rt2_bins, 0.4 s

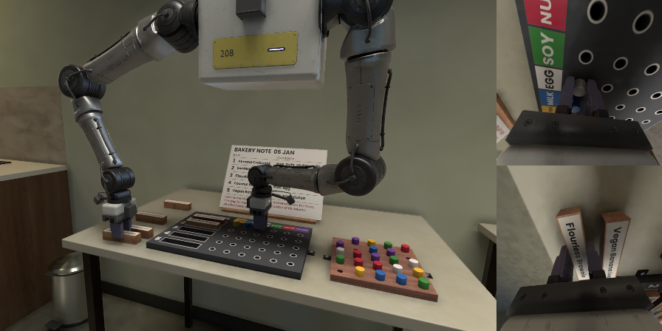R 91 -435 13, 0 0 -100, -99 -11 0, 25. L -134 -37 20, 0 0 -100, 100 3 0, 20. Camera 698 223 372, -92 -34 -16, -35 94 2

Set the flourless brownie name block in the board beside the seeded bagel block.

0 128 128 128 128 128 128 215 128 129 128 127 127 128 175
